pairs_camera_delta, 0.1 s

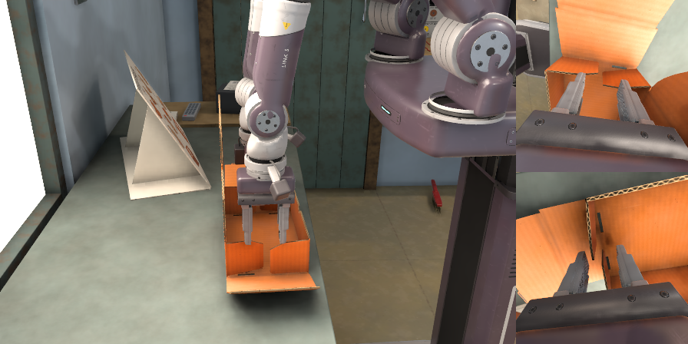R -2 48 1136, 2 90 43, 7 43 -90, 44. L 13 111 928, 0 91 42, -100 3 -6, 50. Base. Camera 574, -1 -91 -42

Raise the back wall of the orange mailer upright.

R: position x=+0 y=+23 z=+2 rotation rx=+0.0 ry=-0.6 rz=-0.3 grip=-28 | L: position x=+0 y=+5 z=+2 rotation rx=+0.1 ry=+0.0 rz=-0.3 grip=+1 | base forward=+0 left=+0 turn_left=+0.0
